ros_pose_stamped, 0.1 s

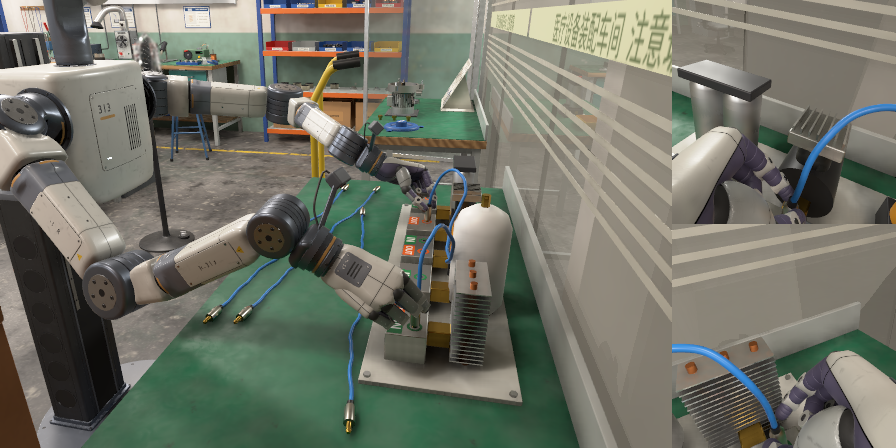R 780 -310 898, 51 49 -71, 75 -66 9, 9, tips 15 30 124, 16 64 125, 6 44 74, -10 40 66, -22 39 60. L 780 113 894, 53 -48 -69, -73 -68 -9, 2, tips 16 -34 124, 17 -56 125, 6 -45 63, -10 -43 56, -22 -42 51. Base. Camera 808 -936 1278, -20 90 -38, 98 22 0
right_pose: {position: {x: 0.7802, y: -0.3098, z: 0.8978}, orientation: {x: -0.835, y: -0.396, z: -0.364, w: 0.121}}
right_gripper: {position: 0.0086}
right_thumb: {thumb_x: 0.0149, thumb_y: 0.0300, thumb_z: 0.1241}
right_index: {index_x: 0.0156, index_y: 0.0635, index_z: 0.1252}
right_middle: {middle_x: 0.0060, middle_y: 0.0436, middle_z: 0.0744}
right_ring: {ring_x: -0.0099, ring_y: 0.0403, ring_z: 0.0664}
right_little: {little_x: -0.0215, little_y: 0.0392, little_z: 0.0598}
left_pose: {position: {x: 0.7802, y: 0.1126, z: 0.8940}, orientation: {x: 0.836, y: -0.386, z: 0.373, w: 0.116}}
left_gripper: {position: 0.0016}
left_thumb: {thumb_x: 0.0164, thumb_y: -0.0341, thumb_z: 0.1242}
left_index: {index_x: 0.0166, index_y: -0.0562, index_z: 0.1252}
left_middle: {middle_x: 0.0063, middle_y: -0.0453, middle_z: 0.0631}
left_ring: {ring_x: -0.0101, ring_y: -0.0426, ring_z: 0.0559}
left_little: {little_x: -0.0221, little_y: -0.0416, little_z: 0.0507}
base: {forward: 0.0000, left: 0.0000, turn_left: 0.000}

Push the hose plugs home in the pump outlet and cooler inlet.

right_pose: {position: {x: 0.7833, y: -0.3102, z: 0.8948}, orientation: {x: -0.835, y: -0.395, z: -0.363, w: 0.121}}
right_gripper: {position: 0.0093}
right_thumb: {thumb_x: 0.0151, thumb_y: 0.0302, thumb_z: 0.1239}
right_index: {index_x: 0.0150, index_y: 0.0642, index_z: 0.1256}
right_middle: {middle_x: 0.0057, middle_y: 0.0437, middle_z: 0.0738}
right_ring: {ring_x: -0.0100, ring_y: 0.0401, ring_z: 0.0661}
right_little: {little_x: -0.0213, little_y: 0.0386, little_z: 0.0595}
left_pose: {position: {x: 0.7806, y: 0.1124, z: 0.8834}, orientation: {x: 0.838, y: -0.387, z: 0.367, w: 0.117}}
left_gripper: {position: 0.0000}
left_thumb: {thumb_x: 0.0128, thumb_y: -0.0451, thumb_z: 0.1209}
left_index: {index_x: 0.0181, index_y: -0.0452, index_z: 0.1212}
left_middle: {middle_x: 0.0063, middle_y: -0.0454, middle_z: 0.0631}
left_ring: {ring_x: -0.0106, ring_y: -0.0421, ring_z: 0.0565}
left_little: {little_x: -0.0214, little_y: -0.0417, little_z: 0.0515}
base: {forward: 0.0000, left: -0.0002, turn_left: 0.000}
